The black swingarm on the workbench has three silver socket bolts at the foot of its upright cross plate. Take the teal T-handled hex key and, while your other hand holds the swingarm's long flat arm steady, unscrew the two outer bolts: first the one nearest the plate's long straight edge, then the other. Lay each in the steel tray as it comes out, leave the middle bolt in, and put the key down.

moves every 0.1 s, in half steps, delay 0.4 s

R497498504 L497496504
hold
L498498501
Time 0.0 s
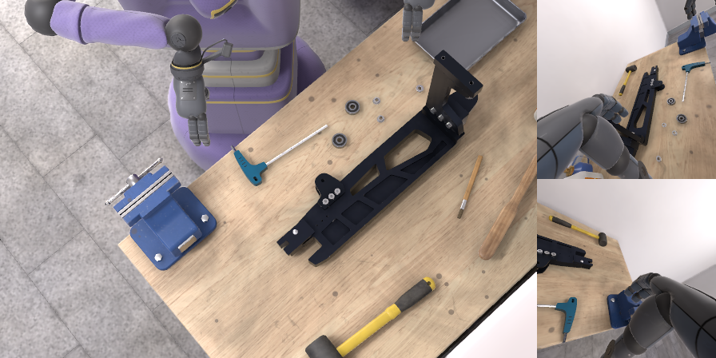C570 R447864413500600500493500400082t517489604i526592607m507592607e375825458 L556852460500600501506499600083t517511604i526408607m507408607e587859528

hold
L496500502
L496502502501498502500
L496502500
Re504502498 L496502497500498504500e500508491
L496504497500498504500e498512487
L496504497502498504500
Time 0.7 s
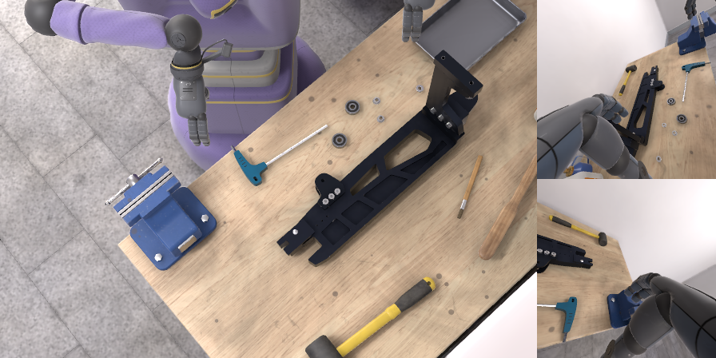C570 R446864413500600500493500400082t517489604i526592607m507592607e375825458 L556852460500600501506499600083t517511604i526408607m507408607e587859528

R499496503 L494506496502498504500
L493508494500496504500e498510492
L493508494501496506500e499512489
L493506494503498505500e500508491
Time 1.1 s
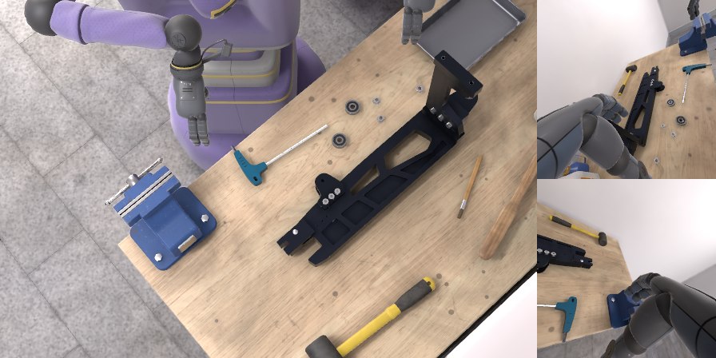C570 R446864412500600500493500400082t517489604i526592607m507592607e375825458 L556854459496600502505498600083t517511604i526408607m507408607e587861527

L490508494503498505500e500508491
L489510492501496506500e498510487
L489510492501496506500e498512487
L487510491503498505500e499510485
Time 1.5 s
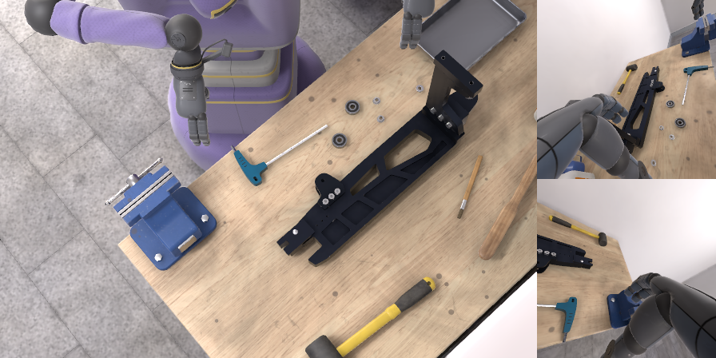C570 R447864412500600500493500400082t517489604i526592607m507592607e375825458 L554856457492600503502497600083t517511604i526408607m507408607e587862525

L486510489503498505500e499508485
L485510487503498505500e499508485
L483510488501498506500e498510481
L481510489503496505500e499512479
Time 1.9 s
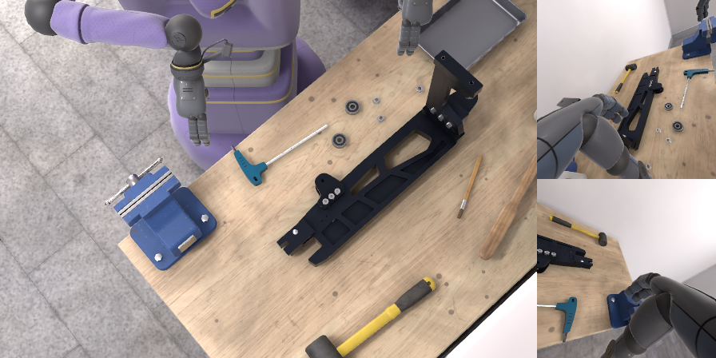C570 R447864412500600500493500400082t517489604i526592607m507592607e375825458 L553858455488599504500496600083t517511604i526408607m507408607e586865523

L481510487503496505500e498512477
L481508487503498505500e498504481
L479510488503498505500e498506481
L476508487503498505500e497502479
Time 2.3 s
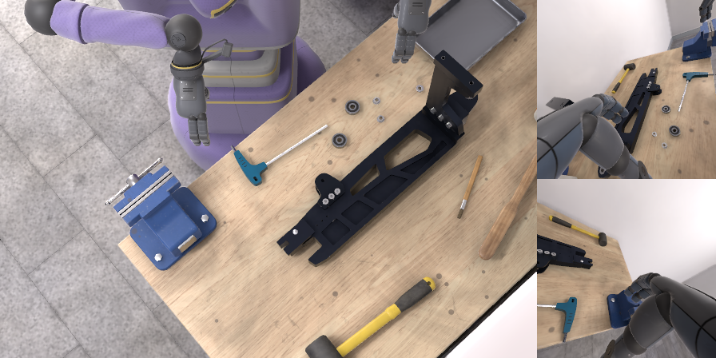C570 R447864413500600500493500400082t517489604i526592607m507592607e375825458 L549861452483598505499494600083t517511604i526408607m507408607e586867519

L475508485503498505500e496506473
L475508485e495500476
L473508486504498503500e497500475
L473504486e496498473
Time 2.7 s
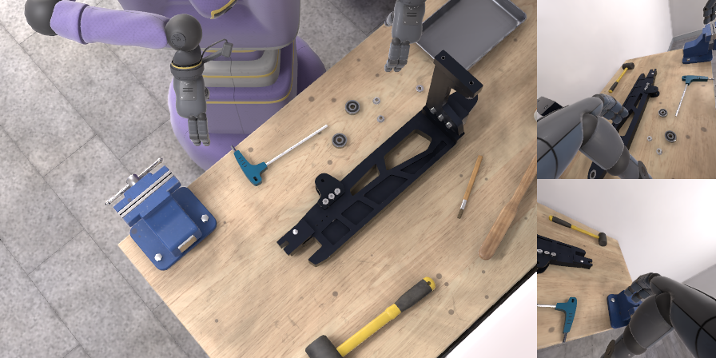C570 R447864412500600500493500400082t517489604i526592607m507592607e375825458 L544864448479597508498491600083t517511604i526408607m507408607e585869514

L473506486503500501500e496498473
L472506487503498501500e494494474
L472504489503498501500e494492474
L472504489e495494476
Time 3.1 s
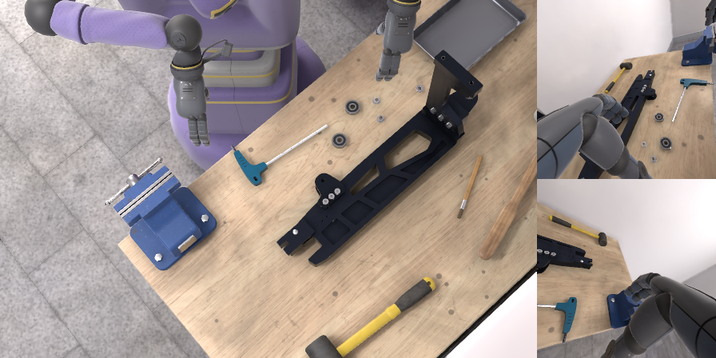C570 R446864413500600500493500400082t517489604i526592607m507592607e375825458 L539866444477597510497489599083t517511604i526408607m507408607e584869509

L474504488502498499500e495490476
L475502490e496492478
L476500491501498497500e496488478
L476502491501498497500e492488475
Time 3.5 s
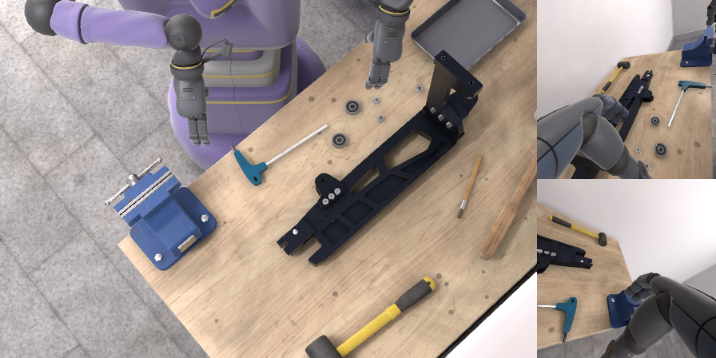C570 R447864413500600500493500400082t517489604i526592607m507592607e375825458 L534868441476596512496487599083t517511604i526408607m507408607e584868504

L478500491501496497500e494486478
L479502492500496496500e494486478
L481502493500496496500e496486482
L483500493502496495500e495484480
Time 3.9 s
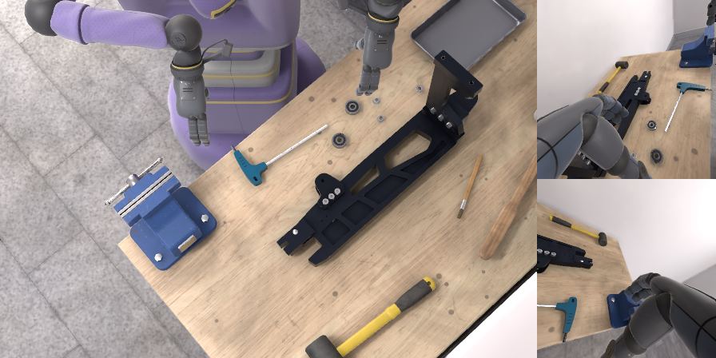C570 R447864412500600500493500400082t517489604i526592607m507592607e375825458 L528869438478597513494486599083t517511604i526408607m507408607e583865499

L486500493502496495500e492482479
L487500495499496494500e495484485
L487500495499494494500e495482485
L489500496499494494500e496484486
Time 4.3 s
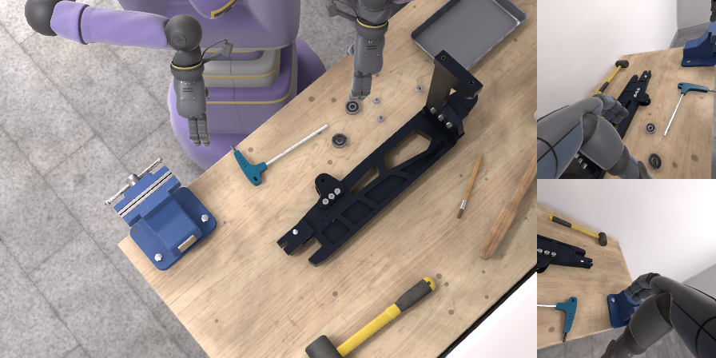C570 R446864412500600501493500400082t517489604i526592607m507592607e375825458 L525870436481597513492485599083t517511604i526408607m507408607e582862495

L491500495499494494500e497484488
L494498496499494494500e498486490
L496498497497494495500e497484493
L496498497500494496500e500484496
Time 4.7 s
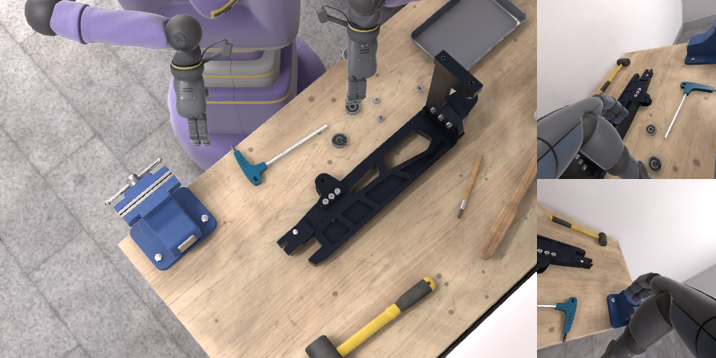C570 R447864412500600500493500400082t517489604i526592607m507592607e375825458 L522870435485598512487486598083t517511604i526408607m507408607e581858493

L497498499500494496500
L499498498499496494500e497484495
L499500498497496495500
L500496500498494496500e499486498
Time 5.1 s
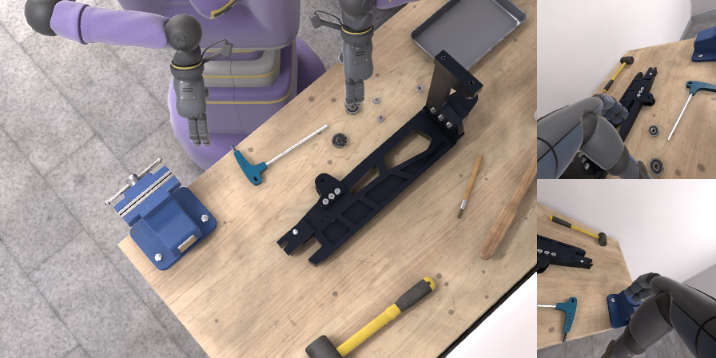C570 R447864412500600500493500400082t517489604i526592607m507592607e375825458 L522871433489599511482487598083t517511604i526408607m507408607e581854491

L500498500500494496500e498484496
L502498499498494496500
L502498499498496496500e499490498
L503498501498496496500e496488497
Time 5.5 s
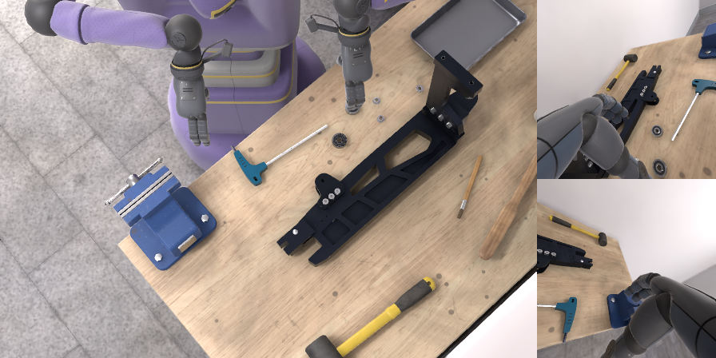C570 R447864412500600500493500400082t517489604i526592607m507592607e375825458 L522871432492599510478488597083t517511604i526408607m507408607e580851491

L501496502498496496500e499488498
L501498502498496496500e499492498
Le498494496
L501496502499498498500
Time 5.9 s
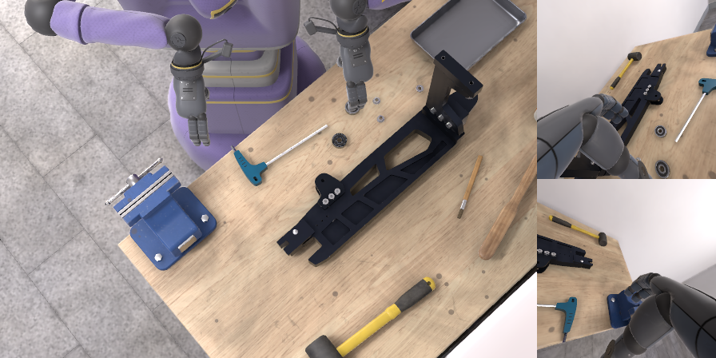C570 R447864412500600500493500400082t517489604i526592607m507592607e375825458 L523871432495599509474490596083t517511604i526408607m507408607e580848491

hold
hold
hold
hold
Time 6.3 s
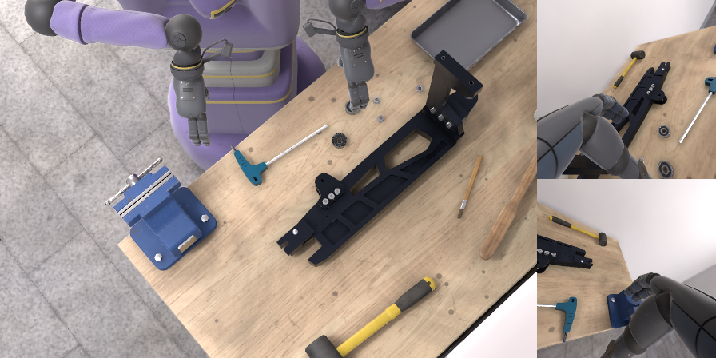C570 R447864412500600500493500400082t517489604i526592607m507592607e375825458 L524871432496600508471491595083t517511604i526408607m507408607e580847491

hold
hold
L497496504
L495494504
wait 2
R498498501 L496498502t500499500i500501500m500501500
R494496492497496499500 L490500498500498500500t500489501i500512500m500512500
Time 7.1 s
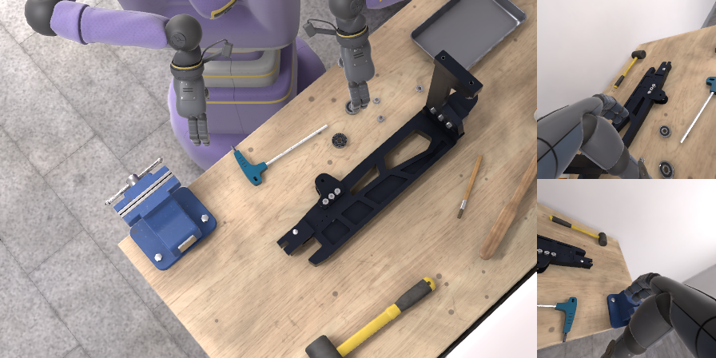C570 R447864412500600500493500400082t517489604i526592607m507592607e375825458 L524871432497600508471491595083t517511604i526408607m507408607e580847491

R491494480496490500500 L481504493499496498500
R481492460495480498500 L466510485499494498500t500485501i500511500m500511500
R477488442492472497500 L451516477499490498500t500487500i500511500m500511500e470488446
R470484423489466496500 L437522470498488496500t500488500i500512500m500512500
R467484416487460495500 L431524466497486495500t500495500i500506500m500506500
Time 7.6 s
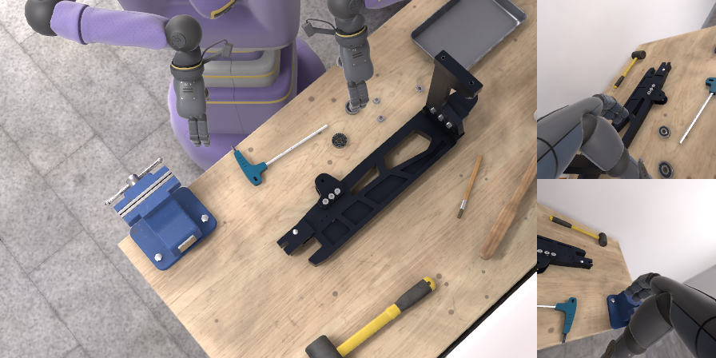C570 R446864411500600499495499400082t517489604i526592607m507592607e374825458 L522871431497600508470491595075t517505605i526414607m507414607e579847489

R465484413487458495500 L430528465498486496500t500496500i500505500m500505500
R465484413488460497500 L430526465496486497500t500496500m500501500
R469486422488464497500 L429526467496486497500t501483498i500512498m500506499
R476488436488468497500 L429526467498486496500t500495499i500505499m500503499e427488440
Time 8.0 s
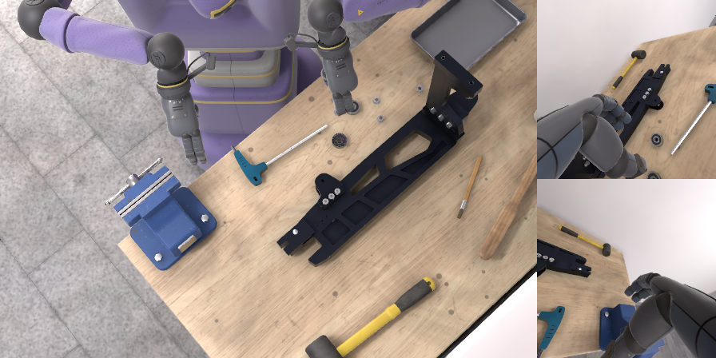C570 R441861397502600494517493402082t517489604i526592607m507592607e368830457 L512875425498600507463493593046t517490606i526428607m507428607e570845475

R483490455490476498500 L428526465498488496500t500504500i500499500m500499500e423482446
R487494473495484498500 L428524465496488497500i500497501m500497501e419488450
R495496489 L428526465496486497500e417488455
R497496499498498501500 L431526466496486497500i500499500m500499500e415490461
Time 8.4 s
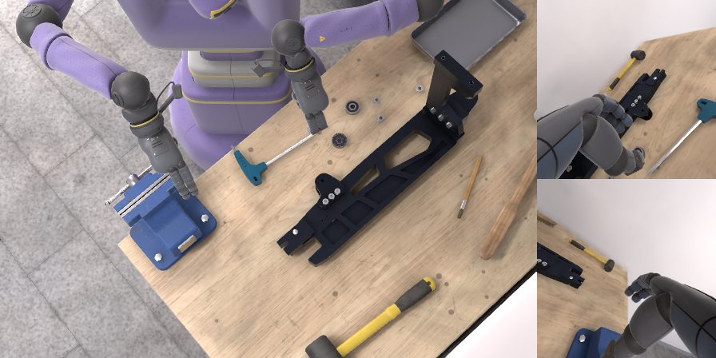C570 R435859378508599486543484411082t517489604i526592607m507592607e369836455 L497882417500600505453495588031t517481605i526434606m507434606e556844461

L439522469498488496500e420502467
L448518474498490496500e431506475
L463512482497492499500
L476508491
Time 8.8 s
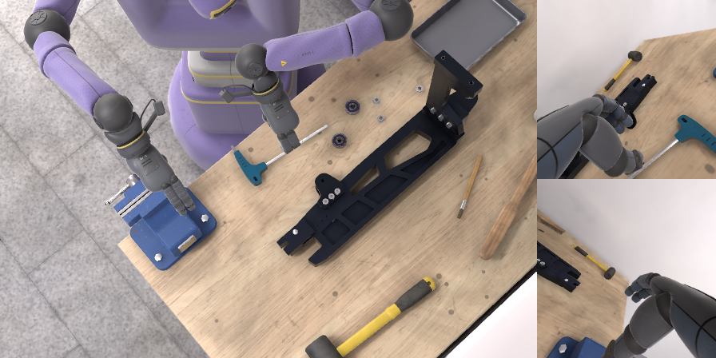C570 R433858372510598484552481417082t517489604i526592607m507592607e371838455 L480889408503600503443499582040t517487605i526432607m507432607e538841451

L489504496500498500500
hold
hold
hold
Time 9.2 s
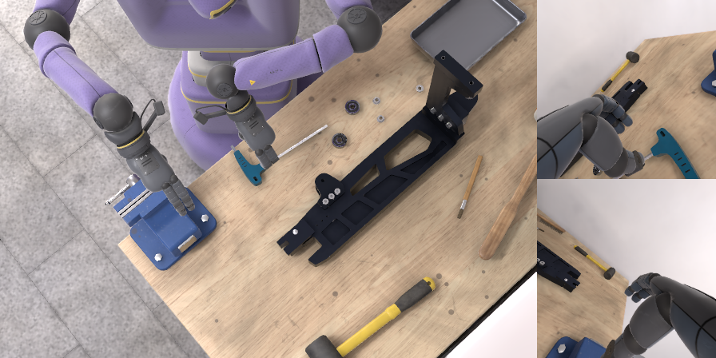C570 R433858372510598484552481417082t517489604i526592607m507592607e371837455 L471892404504600503439500579040t517488605i526432607m507432607e527842447

hold
hold
R498494505 L501496502
R499494507
L501496502
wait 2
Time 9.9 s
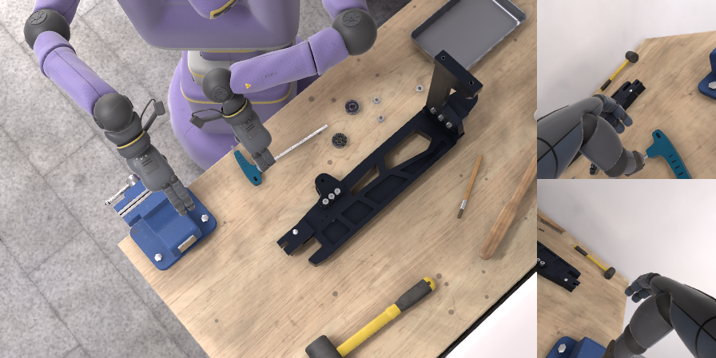C570 R433858373510598484552481417082t517489604i526592607m507592607e371837455 L471893404504600503438500579040t517488605i526432607m507432607e527842447

R499502503 L501502502e498516496
R501516502e504522494 L501514502e502564490
R500534500502500499500e499538489 L501534502e502608486
R499548498e494548487 L502550499502500499500e499622485
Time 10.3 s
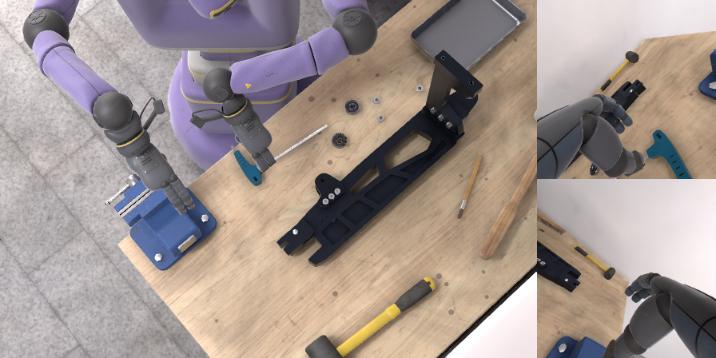C570 R433857373510598484552481417082t517489604i526592607m507592607e370837455 L471892403504600503438500579040t517488605i526432607m507432607e527842447

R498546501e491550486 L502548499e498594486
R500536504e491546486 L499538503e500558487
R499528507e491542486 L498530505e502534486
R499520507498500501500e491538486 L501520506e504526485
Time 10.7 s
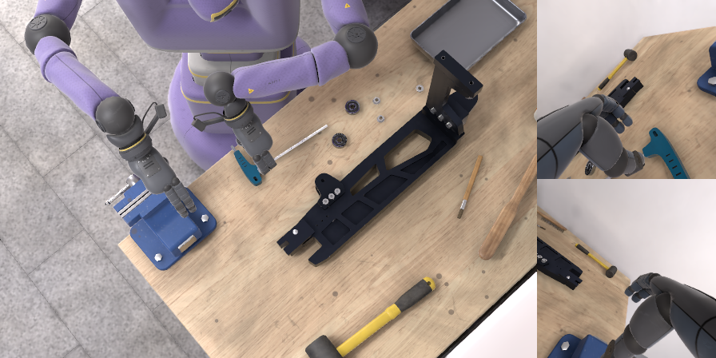C570 R433865372510598485552482416082t517489604i526592607m507592607e369844453 L471899403504600504438500579040t517488605i526432607m507432607e527861445

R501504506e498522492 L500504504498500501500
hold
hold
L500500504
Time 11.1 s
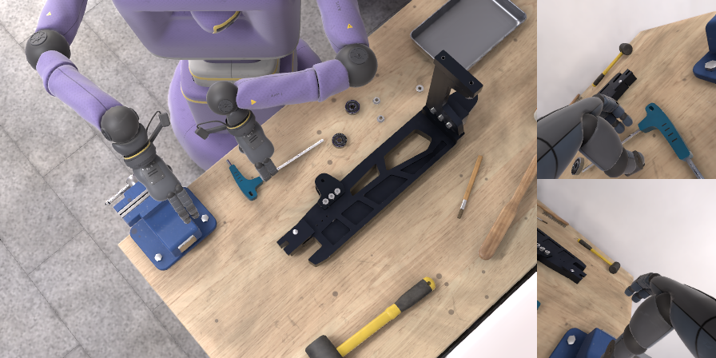C570 R433872373510598484552481417082t517489604i526592607m507592607e366853451 L471907403505600504438500579040t517488605i526432607m507432607e528870442

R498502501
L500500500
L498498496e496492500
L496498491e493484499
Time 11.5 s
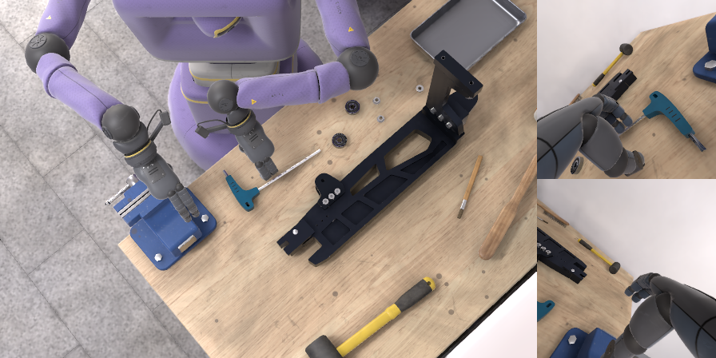C570 R433872373510598484552481417082t517489604i526592607m507592607e366853450 L471907404504600503438500579040t517488605i526432607m507432607e528871442

L493498481e488476497
L491498471e480474496
L489496463499502498500e476472496
L487496459e471472496
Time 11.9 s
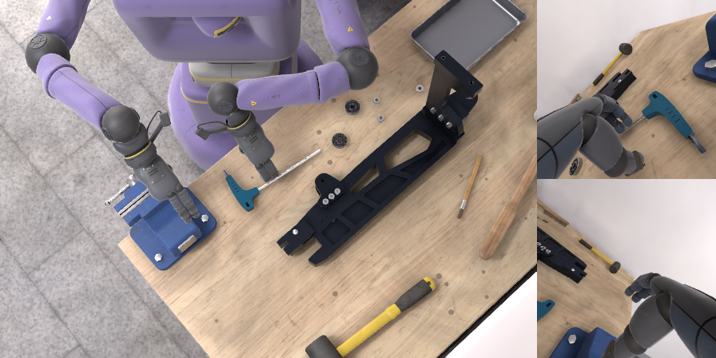C570 R433872373510598484552481417082t517489604i526592607m507592607e366853451 L471907402504600503438500579040t517488605i526432607m507432607e528869442

L489496463e471476496
L492496469e477484498
L492498479e481496498
L496498486e488506497
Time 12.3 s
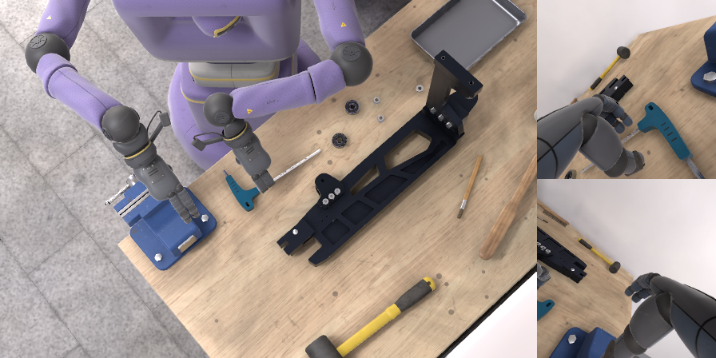C570 R433872373510598484552481417082t517489604i526592607m507592607e366853450 L469907394505600503439501579040t517488605i526432607m507432607e523863441

Le492506497
hold
hold
hold
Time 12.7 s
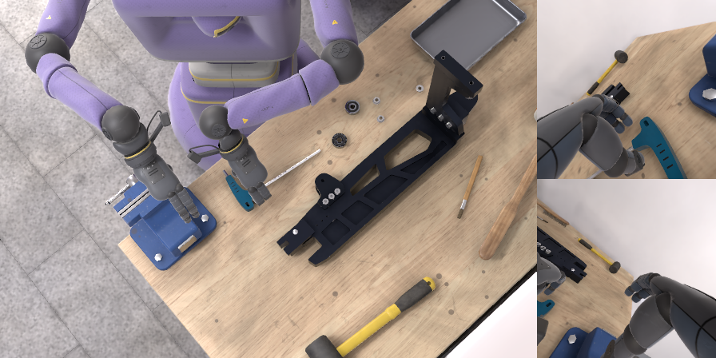C570 R433872373510598484552481417082t517489604i526592607m507592607e366853450 L467907389505600503439501579040t517488605i526432607m507432607e520861440

L502500504
L502504504500502500500
L503508505
L503512505
L503516505
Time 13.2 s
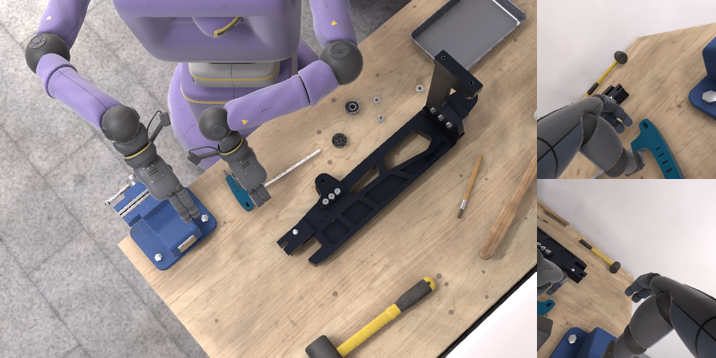C570 R433872373510598484552481417082t517489604i526592607m507592607e366853450 L467907389505600503439501579040t517488605i526432607m507432607e520861440

L502518504
L501516502
L499512503
L499508503
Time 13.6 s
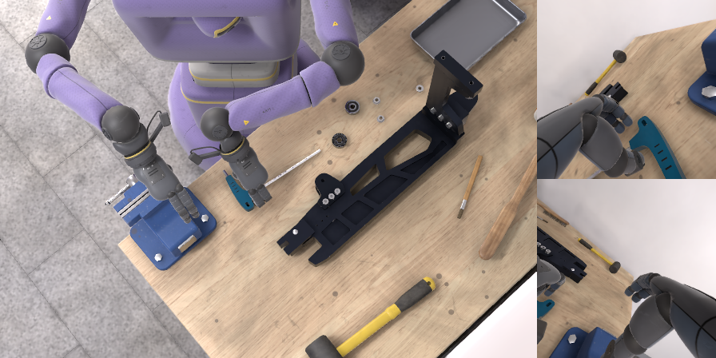C570 R433872373510598484552481417082t517489604i526592607m507592607e366853450 L468910389505600503440501580040t517488605i526432607m507432607e521862440

L499504503
hold
hold
hold
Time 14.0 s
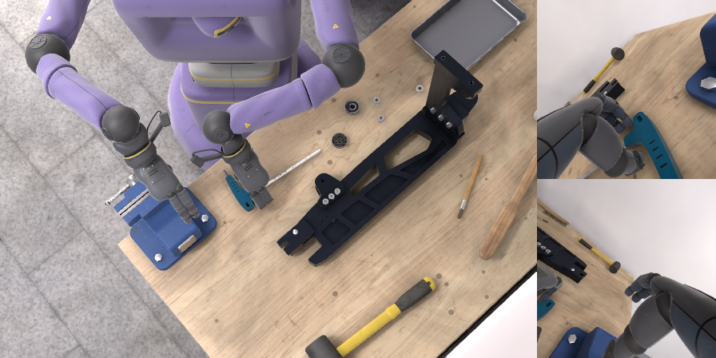C570 R433872373510598484552481417082t517489604i526592607m507592607e366853450 L468913389505600503440501580040t517488605i526432607m507432607e521864440

L501500502
hold
L502502504
L500504504
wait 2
L499500503t500495500i500505500m500505500
L499496503
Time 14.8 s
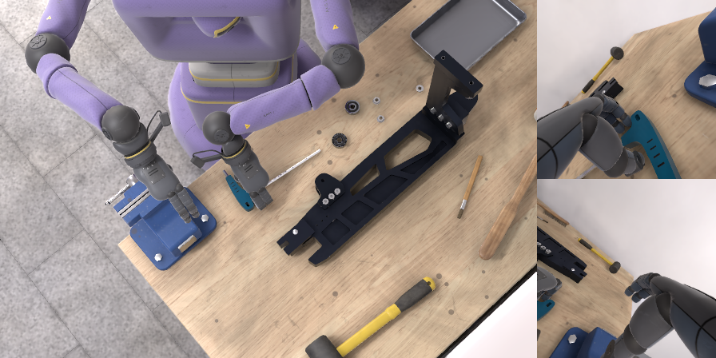C570 R433872373510598484552481417082t517489604i526592607m507592607e366853450 L468914389505600502440501580040t517488605i526432606m507432606e521865440

L498496501i500505500m500505500
L496496502t500496500i500505500m500505500
L496496502t500496500i500505500m500505500
L498498501i500505500m500505500
L497498499t500496500i500505500m500505500
Lt500496500i500505500m500505500
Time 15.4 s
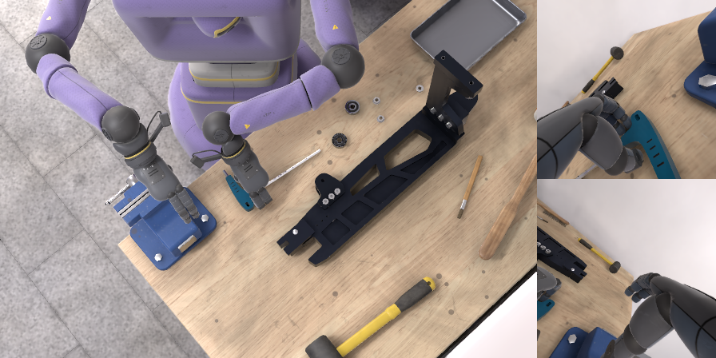C570 R433872373510598484552481417082t517489604i526592607m507592607e366853450 L467914389505600503440501580031t517483605i526437606m507437606e520865440

L498498501t500496500i500505500m500505500
L498498501t500496500i500505500m500505500
Lt500501500i500505500m500503500
Lt500501500i500503500m500499500
